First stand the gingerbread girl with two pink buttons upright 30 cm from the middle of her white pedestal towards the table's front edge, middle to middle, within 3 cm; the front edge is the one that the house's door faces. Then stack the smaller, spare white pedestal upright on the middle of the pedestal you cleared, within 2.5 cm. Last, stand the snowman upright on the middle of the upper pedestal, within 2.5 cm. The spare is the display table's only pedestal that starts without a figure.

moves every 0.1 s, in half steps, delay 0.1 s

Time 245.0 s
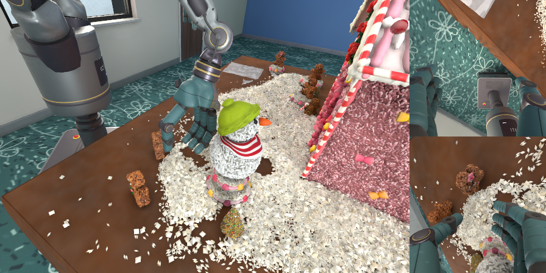C538 R486614381471593476570538560080t500444732i537553734m500553735r463553734e433459437 L482555618500600500517500401202t500620732i537383734m500383734r463383734e383417601

R505542509
R500526504
R498512501
R498506501
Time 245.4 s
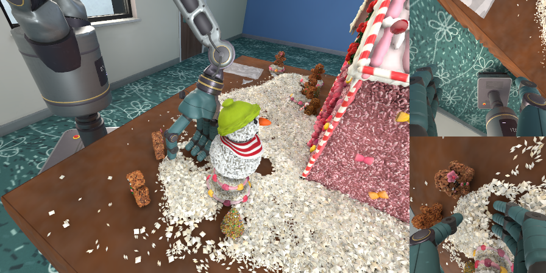C538 R488625383471592476570538560080t500444732i537553734m500553735r463553734e438468438 L482555618500600500516500401202t500620732i537383734m500383734r463383734e383417601

R496500500
R492498498
R486498492
R482498487
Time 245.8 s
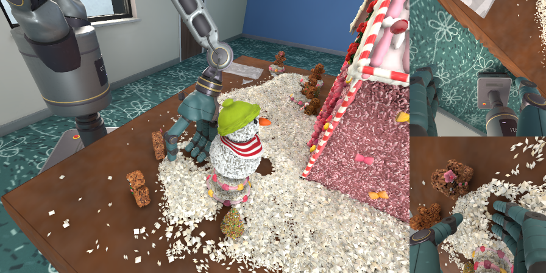C538 R488626383472593476570537560080t500444732i537553734m500552734r463553734e437467437 L482555618500600500517500401202t500620732i537383734m500383734r463383734e383417601

R479498486
R479498486m500501500
R481498486
R483498489
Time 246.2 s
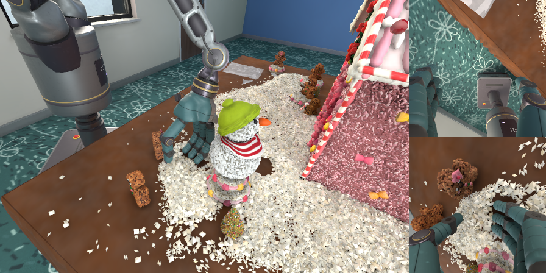C538 R484626380472593476570537561080t500444732i537553734m500553734r463553734e436465435 L482555618500600500516500401202t500620732i537383734m500383734r463383734e383417601

R487498493
Rr500500501
R504498507
R515498515
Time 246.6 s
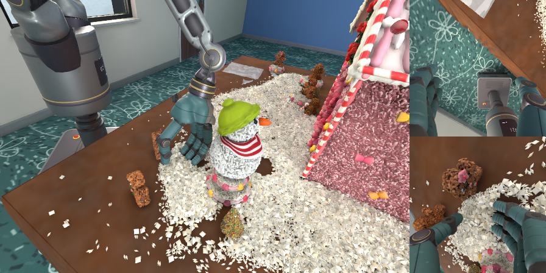C538 R483626379472593476571537561080t500444732i537553734m500553734r463553735e435465435 L482555618500600500517500401202t500620732i537383734m500383734r463383734e383417601

R524498519
R526498518r500502500
R523496508
R514496497m500501501r500503500
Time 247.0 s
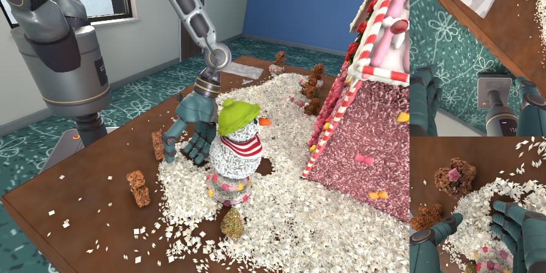C538 R488626382472593476570537560080t500444732i537553734m500552734r463551735e437468437 L482555618500600500516500401202t500620732i537383734m500383734r463383734e383417601

R500498488
R489498488r500502500
R482498487r500502500
R479498486
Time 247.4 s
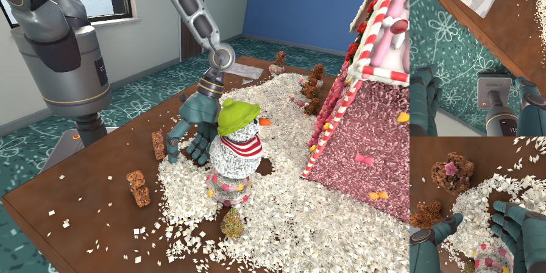C538 R489626380472593476570537560080t500444732i537553734m500553735r463553735e437469436 L482555618500600500517500401202t500620732i537383734m500383734r463383734e383417601

R483498489
R486498492
R495498498m500501500
R500498504
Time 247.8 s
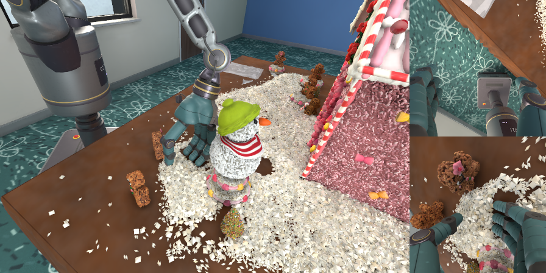C538 R486626377472593476571537561080t500444732i537553734m500553735r463554734e436467434 L482555618500600500517500401202t500620732i537383734m500383734r463383734e383417601

R512498514
R521498522m500501500
R525498525
R521498522
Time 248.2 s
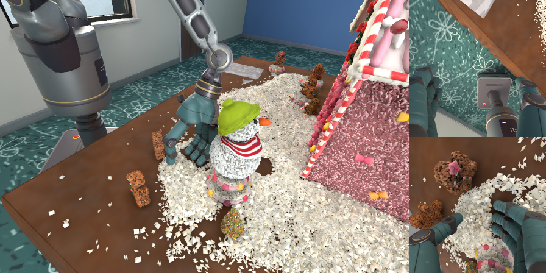C538 R489626380472593476571537560079t500444732i537553734m500552735r463553734e438469436 L482555618500600500516500401202t500620732i537383734m500383734r463383734e383417601

R518498520r500501501
R514496517m500502500
R510496515
R509498513
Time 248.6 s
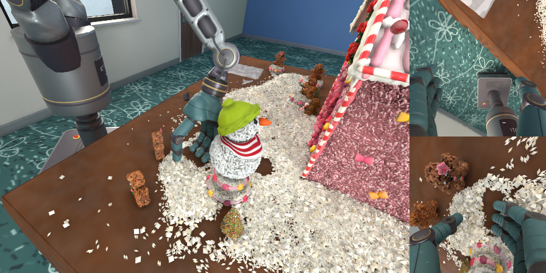C538 R493626383471593476570538560080t500444732i537553734m500553734r463552735e439471438 L482555618500600500516500401202t500620732i537383734m500383734r463383734e383417601

R505498509r500502500
R500496504
R496492502r500503500
R494484501
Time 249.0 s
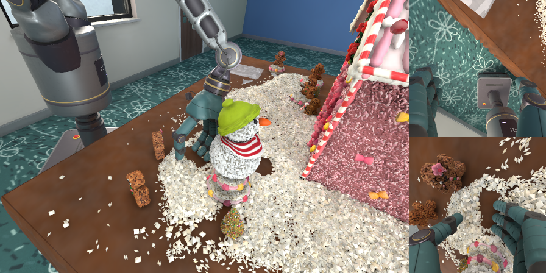C538 R494626384472593476570537560080t500444732i537553734m500553734r463552735e439471438 L482555618500600500517500401202t500620732i537383734m500383734r463383734e383417601

R492472498m500499500r500501500
R487460493m500499500r500499500
R472444486
R456432478
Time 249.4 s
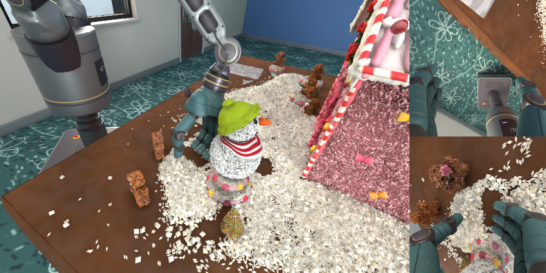C538 R493620383472593475570537560080t500444732i537553734m500553734r463554735e436464438 L482555618500600500516500401202t500620732i537383734m500383734r463383734e383417601

R452426474
R453432476
R463450482
R477468487
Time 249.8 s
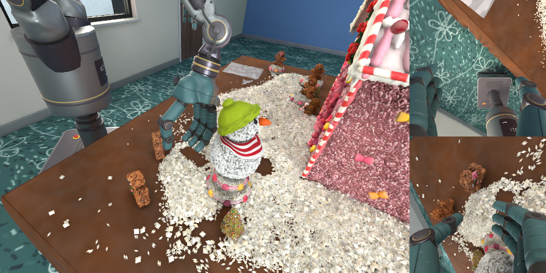C538 R483606378473593475570537561080t500444732i537553734m500553734r463553735e428451435 L482554618500600500517500401202t500620732i537383734m500383734r463383734e383417601

R488484495
hold
R498496501
hold
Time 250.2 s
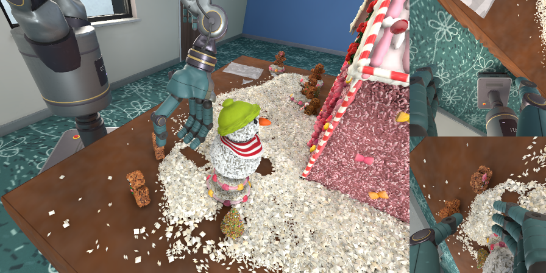C538 R481604377472593476570537561080t500444732i537553734m500553734r463553735e427450435 L482555618500600500516500401202t500620732i537383734m500383734r463383734e383417601

R496494502
R490488499
R484478495498500496500
R467462486498502488500t500503500i500499500m500499500r500498500
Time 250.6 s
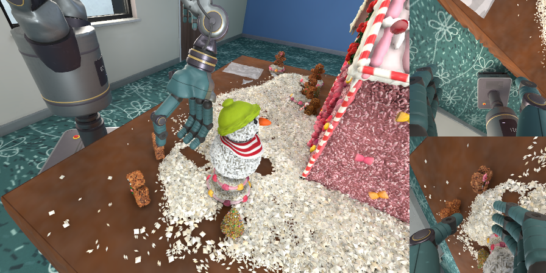C538 R481603376472593475570538560080t500444732i537553734m500553734r463553735e426448435 L482555618500600500516500401202t500620732i537383734m500383734r463383734e383417601

R450450480496502480500t500502500i500498500m500498500
R433450469494504472500t500502500i500499500m500499500e420410496
R424460462494504469500t500505499i500497500m500497500r500497499e415416494
R420480455494504469500t500501500i500499500m500499500r500499500
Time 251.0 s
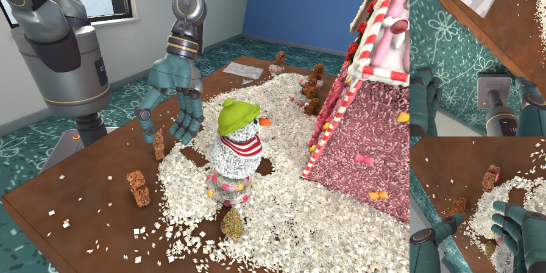C538 R472596372484595472576530558077t500446732i537552734m500552734r463552735e414434435 L482554618499600500517500401202t500620732i537383734m500383734r463383734e383417601

R419496448494504469500t500503500i500498500m500498500r500498500
R423512447494504469500i500498500m500498500r500498500
R427520446493504470500t500502500i500499500m500499500r500499500
R446534452494504472500t500505500i500497500m500497500r500498500
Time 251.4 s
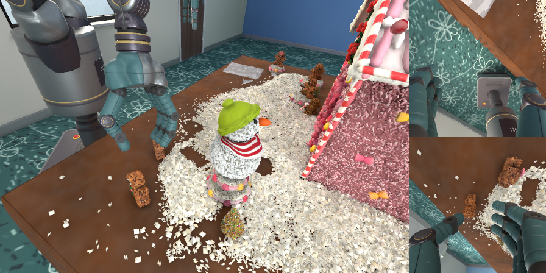C538 R457595361507595468582513555073t500449732i537550734m500550735r463550735e398422431 L482555618499600500517500401202t500620732i537383734m500383734r463383734e384417601

R466542459494504476500t500502500i500496500m500496500r500496500
R485538469495504487500t500502500i500499500m500498500r500498500
R498524483i500498500m500498500r500498500
R501508493r500499500
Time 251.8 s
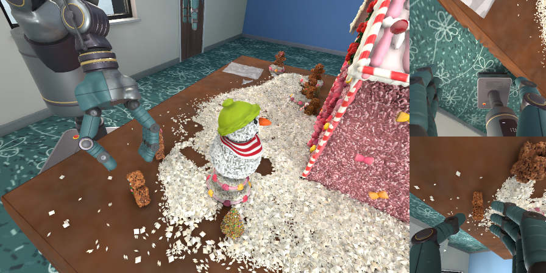C538 R450604352523591465585499553067t500452732i537547734m500547735r463547734e402426429 L482555618500600500516500401202t500620732i537383734m500383734r463383734e384417601

L495496503
hold
hold
hold
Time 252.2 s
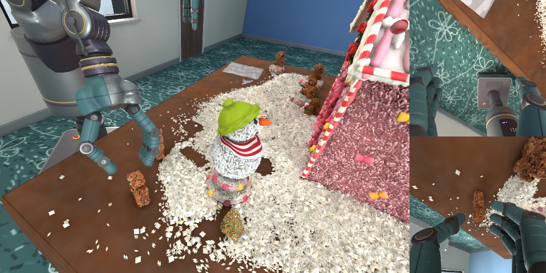C538 R450604352522591464585500552066t500452732i537546734m500546735r463546734e403427429 L482555618500600500516500401202t500620732i537383734m500383734r463383734e383417601

hold
hold
R500496500
hold
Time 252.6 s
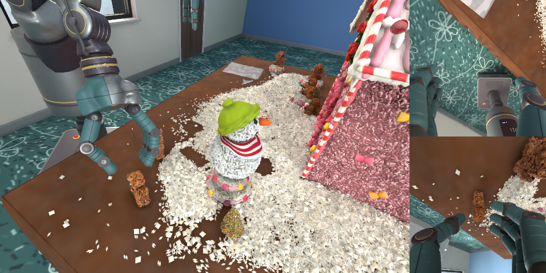C538 R450605351522591464585500552066t500452732i537546734m500546735r463546734e403427429 L482555618500600500516500401202t500620732i537383734m500383734r463383734e383417601

hold
hold
R501504497
R507514492
R514528483
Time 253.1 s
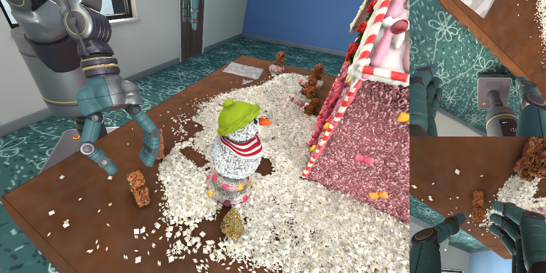C538 R451606351522591464585500552066t500452732i537546734m500546735r463546734e404429428 L482555618500600500517500401202t500620732i537383734m500383734r463383734e383417601

R517538477
R514546476
R513546477t500502500i500498500m500498500r500498500
R509538484i500499500m500499500r500499500
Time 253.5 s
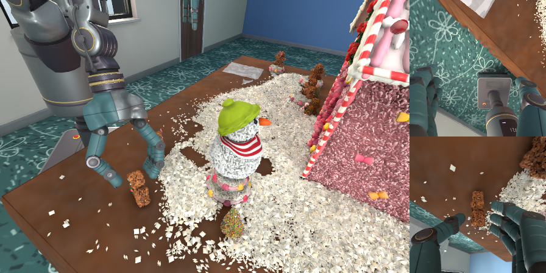C538 R454614346521591464585501552066t500452732i537546734m500546735r463546734e409435424 L482555618500600500516500401202t500620732i537383734m500383734r463383734e383417601

R507530487i500498500m500498500r500498500
R507520492i500499500m500499500r500499500
R502514495t500504500i500498500m500498500r500498500
R501504497t500501500i500500501m500499500r500500501
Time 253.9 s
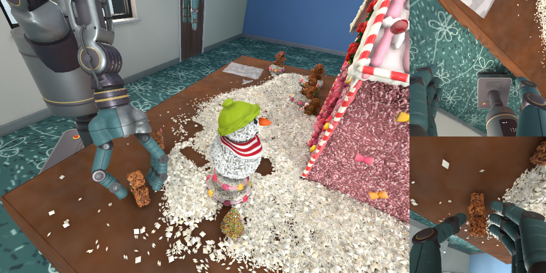C538 R456623343521591464585500552063t500453732i537545734m500544734r463544734e414444420 L482555618500600500516500401202t500620732i537383734m500383734r463383734e383417601

Rt500503500i500498500m500498500r500499500
Rt500501500i500498500r500498500
Rt500502500
Ri500497500m500498500r500498500
Rt500507500i500492500m500493500r500493500
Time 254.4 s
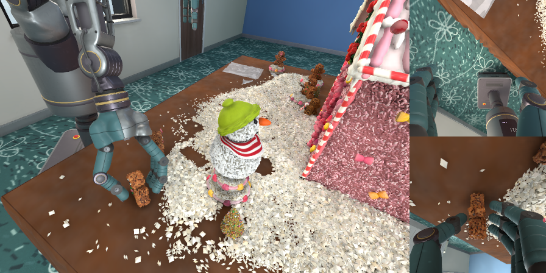C538 R456623343522591464585500552057t500456732i537542735m500542734r463542735e414444420 L482555618500600500516500401202t500620732i537383734m500383734r463383734e383417601

Rt500512500i500488500m500488500r500488500
Rt500512500i500488500m500488500r500488500
Rt500511500i500488500m500488500r500488500
Rt500502500i500498500m500499500r500498500
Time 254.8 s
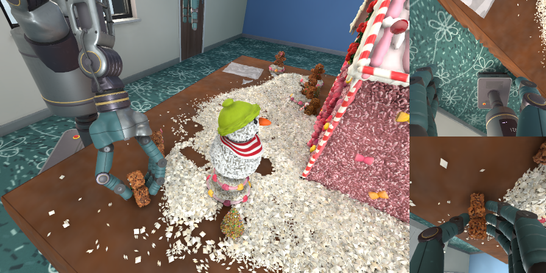C538 R456623343522591464585500552034t500468732i537529735m500530735r463530735e414444420 L482555618500600500516500401202t500620732i537383734m500383734r463383734e383417601

Rt500503499i500499499m500500499r500499499
Rt500504498m500500499
hold
Rt500506498i500496499m500496499r500496499
Rt500505499
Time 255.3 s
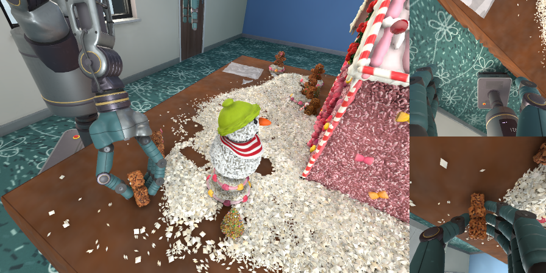C538 R456623343522591464585500552033t500469731i537529734m500530734r463530734e414444420 L482555618500600500516500401202t500620732i537383734m500383734r463383734e383417601

hold
hold
hold
R496494502
R496492502
